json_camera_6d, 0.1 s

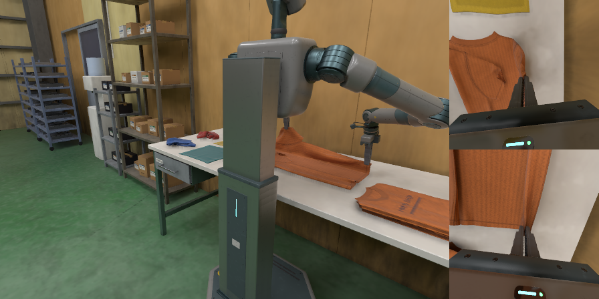R 763 67 1416, 12 91 39, 70 -36 62, 5. L 406 -146 1726, 15 89 43, 70 -40 60, 4. Base. Camera 1356, -1 -96 -30
{"right": {"position": [0.763, 0.067, 1.416], "rotation": [-0.705, -0.204, 0.679, 0.700, -0.356, 0.619], "gripper": 0.005}, "left": {"position": [0.406, -0.146, 1.726], "rotation": [-0.702, -0.210, 0.680, 0.697, -0.399, 0.596], "gripper": 0.004}, "base": [0.000, 0.000, 0.000]}

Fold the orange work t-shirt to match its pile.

{"right": {"position": [0.754, 0.071, 1.409], "rotation": [-0.705, -0.204, 0.680, 0.697, -0.379, 0.609], "gripper": 0.004}, "left": {"position": [0.375, -0.127, 1.700], "rotation": [-0.702, -0.209, 0.681, 0.693, -0.422, 0.585], "gripper": 0.004}, "base": [0.000, 0.000, 0.000]}
